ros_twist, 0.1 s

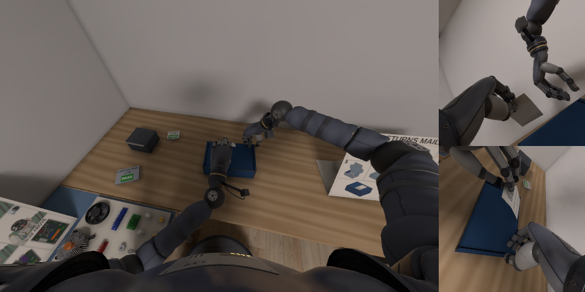R 551 -163 117, -9 -19 -98, 42 88 -21, 14, tips 15 32 124, 21 61 125, 4 61 125, -12 62 122, -27 63 110. L 504 -34 179, 89 -9 -44, -43 16 -89, 0, tips 15 -43 123, 21 -54 125, 4 -53 124, -12 -50 122, -27 -51 109. Base. Head -1 52. Camera 126 -1 663, 61 -1 -79, -1 -100 0

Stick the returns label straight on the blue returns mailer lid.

right_twist: {linear: {x: 0.000, y: 0.000, z: 0.000}, angular: {x: 0.00, y: 0.00, z: 0.00}}
right_gripper: {position: 0.014}
right_thumb: {thumb_x: 0.000, thumb_y: 0.000, thumb_z: 0.000}
right_index: {index_x: 0.000, index_y: 0.000, index_z: 0.000}
right_middle: {middle_x: 0.000, middle_y: 0.000, middle_z: 0.000}
right_ring: {ring_x: 0.000, ring_y: 0.000, ring_z: 0.000}
right_little: {little_x: 0.000, little_y: 0.000, little_z: 0.000}
left_twist: {linear: {x: -0.006, y: -0.036, z: -0.001}, angular: {x: 0.00, y: 0.00, z: 0.00}}
left_gripper: {position: 0.000}
left_thumb: {thumb_x: 0.000, thumb_y: 0.000, thumb_z: 0.000}
left_index: {index_x: 0.000, index_y: 0.000, index_z: 0.000}
left_middle: {middle_x: 0.000, middle_y: 0.000, middle_z: 0.000}
left_ring: {ring_x: 0.000, ring_y: 0.000, ring_z: 0.000}
left_little: {little_x: 0.000, little_y: 0.000, little_z: 0.000}
cmd_vel: {linear: {x: 0.000, y: 0.000}, angular: {z: 0.00}}
head: {pan: 0.00, tilt: 0.00}
